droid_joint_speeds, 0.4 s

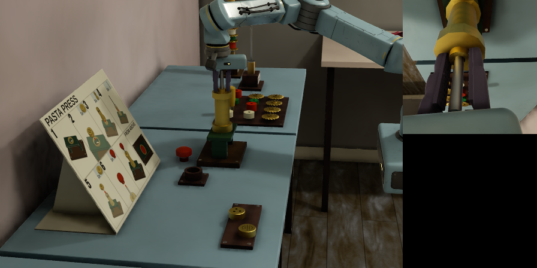R joints 36 72 90 86 145 -112 -15, 630 25 209, 0 0 -100, 98 19 0, 21. Torso joints 499. Camera 332 1792 727, 18 -92 -34, -98 -19 -2

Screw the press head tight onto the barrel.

[0.00, -0.39, -0.51, 0.03, 0.16, 0.59, 1.67, 1.00, -0.002]
